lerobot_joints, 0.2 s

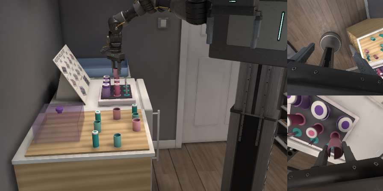R joints 78 121 -121 70 -52 19 56, -47 -799 141, 0 0 -100, -22 -98 -1, 38. L joints 145 -5 -125 97 -41 50 -163, 457 -7 480, 0 0 -100, 0 -100 0, 110. Torso joints 892. Base. Camera 1235 196 622, -79 -49 -37, -53 85 0
{"right_j1.pos": 78.1, "right_j2.pos": 121.3, "right_j3.pos": -120.8, "right_j4.pos": 70.4, "right_j5.pos": -52.3, "right_j6.pos": 19.0, "right_j7.pos": 56.3, "right_grip.pos": 34, "left_j1.pos": 145.4, "left_j2.pos": -5.0, "left_j3.pos": -125.0, "left_j4.pos": 96.9, "left_j5.pos": -41.5, "left_j6.pos": 50.1, "left_j7.pos": -163.2, "left_grip.pos": 100, "t1.pos": 892.3, "forward.pos": 0.0, "left.pos": 0.0, "turn_left.pos": 0.0}

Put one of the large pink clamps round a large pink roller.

{"right_j1.pos": 82.6, "right_j2.pos": 119.8, "right_j3.pos": -126.9, "right_j4.pos": 68.1, "right_j5.pos": -49.9, "right_j6.pos": 18.6, "right_j7.pos": 56.3, "right_grip.pos": 0, "left_j1.pos": 145.3, "left_j2.pos": -5.1, "left_j3.pos": -125.0, "left_j4.pos": 96.8, "left_j5.pos": -41.5, "left_j6.pos": 50.2, "left_j7.pos": -163.2, "left_grip.pos": 100, "t1.pos": 892.2, "forward.pos": 0.0, "left.pos": 0.0, "turn_left.pos": 0.0}
